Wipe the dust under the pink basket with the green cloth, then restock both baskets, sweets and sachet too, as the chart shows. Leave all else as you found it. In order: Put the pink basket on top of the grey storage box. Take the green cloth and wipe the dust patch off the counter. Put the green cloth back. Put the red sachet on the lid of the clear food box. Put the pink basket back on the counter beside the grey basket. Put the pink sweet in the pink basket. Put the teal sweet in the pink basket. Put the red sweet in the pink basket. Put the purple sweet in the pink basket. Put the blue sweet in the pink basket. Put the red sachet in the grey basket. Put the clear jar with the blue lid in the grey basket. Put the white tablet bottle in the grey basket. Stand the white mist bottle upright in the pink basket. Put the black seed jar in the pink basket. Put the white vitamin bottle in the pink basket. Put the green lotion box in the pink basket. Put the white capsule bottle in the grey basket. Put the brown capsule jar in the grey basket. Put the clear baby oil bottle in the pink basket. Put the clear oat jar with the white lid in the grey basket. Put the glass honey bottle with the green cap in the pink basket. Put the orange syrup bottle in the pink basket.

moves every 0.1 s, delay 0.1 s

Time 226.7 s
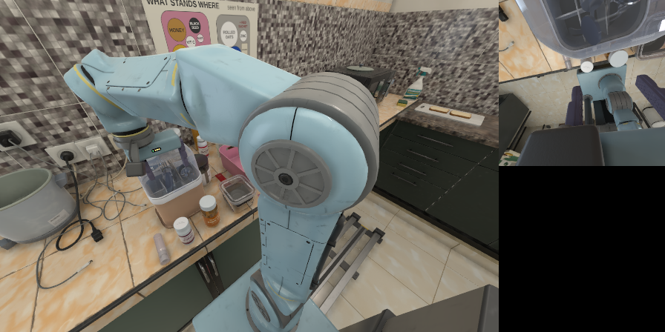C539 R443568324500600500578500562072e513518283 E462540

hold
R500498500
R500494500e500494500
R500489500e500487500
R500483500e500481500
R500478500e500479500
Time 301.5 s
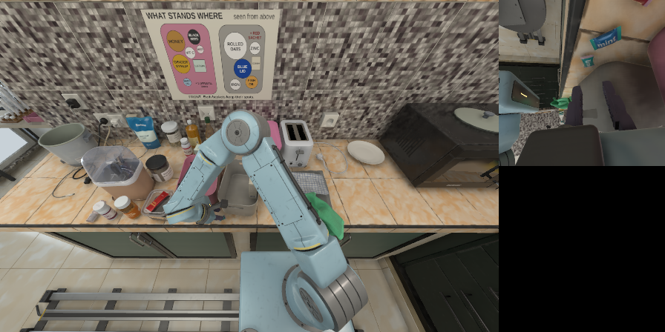C548 R471663325550583525456500590029e498562333 E500549

hold
hold
R501507502500499500500
R502514503
R501515503500499500500
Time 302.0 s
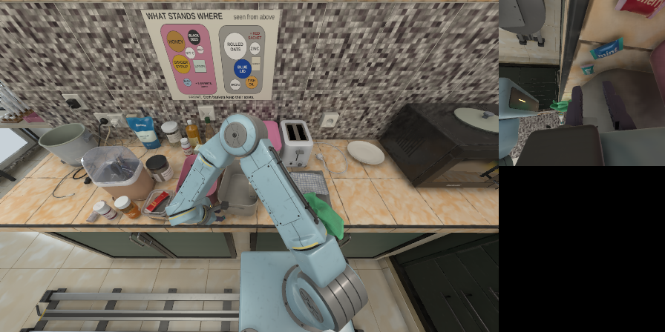C548 R471666326550583525455500590029e497564334 E500549

R500512502
R500509501
R500508500
R500505500
hold
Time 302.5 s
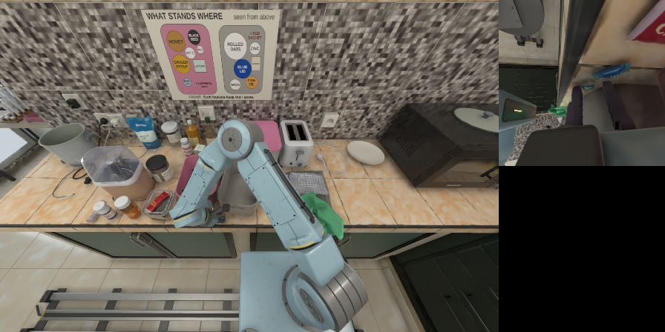C548 R472672327550583525455500589029e495569336 E500549

hold
R500502500500500500490
R500502500500500500490
R500502500499500500473
hold
hold
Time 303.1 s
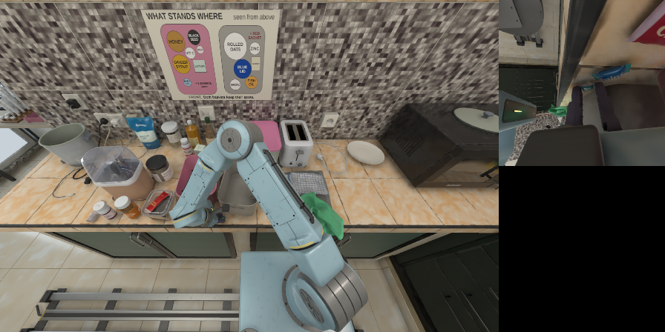C548 R471672327550583526455500589018e494569336 E500549

hold
hold
hold
R500497499
R500489498
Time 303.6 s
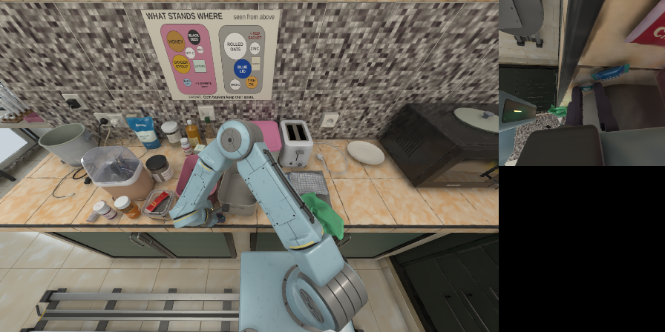C548 R471672327550583526455500589016e494569336 E500549

R500475498e511481494
R500461497e516471489
R500450496e519463483
R500444495e522460479
R496447504500503500500e520467480
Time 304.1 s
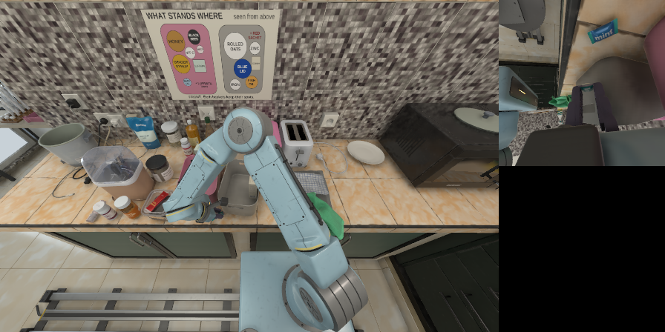C548 R471656325550583525455500589016e501556331 E500549

R490457521500509500500e514481489
R484475538500514499500e503500502
R480491549500518499500e492516512
R478503552500519500500e485526517
R479509551501518500500e482531518
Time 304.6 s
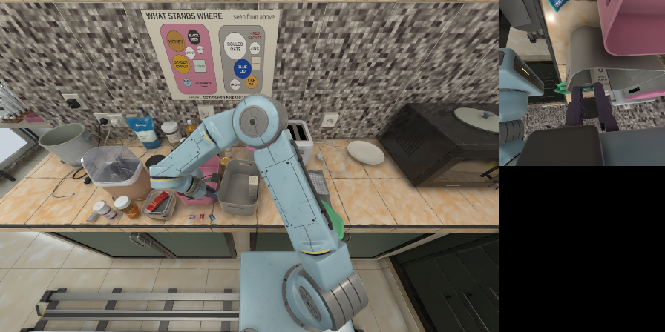C548 R465637338554583515472500596016e506550328 E500549

R483510542501514500500e483529515
R488509530501510500500
R493507518501506500500
hold
R499501501
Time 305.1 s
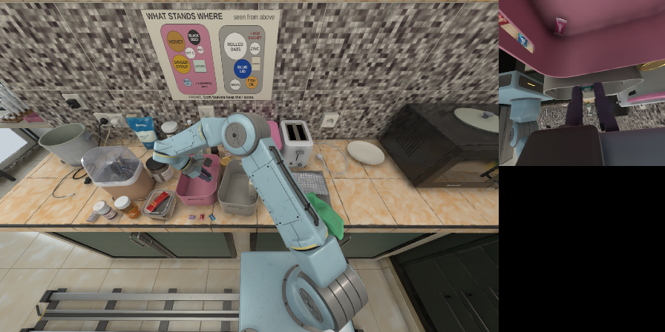C548 R457641358556583502496500600016e498563334 E500549

R500500500500500500500
hold
R500507500
R500517500
R500527500
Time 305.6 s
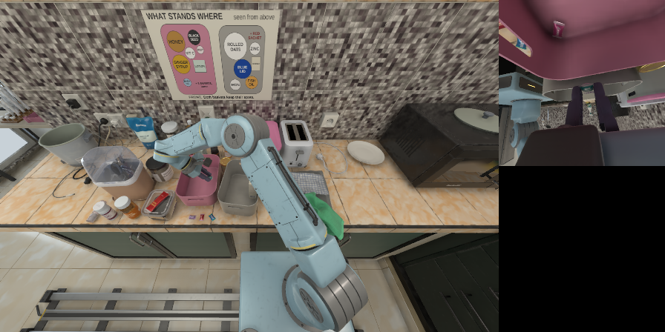C548 R457642359556583502497500600016e497564335 E500549

R500534500
R500536500
R500538500e496525512
R500534500
R500528500
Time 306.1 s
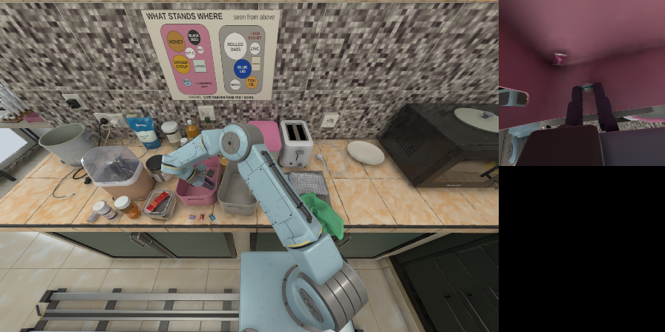C548 R457660359556583502497500600016e495575340 E500549

R500521499
R500515500
R500509500
R500504500
R500501500
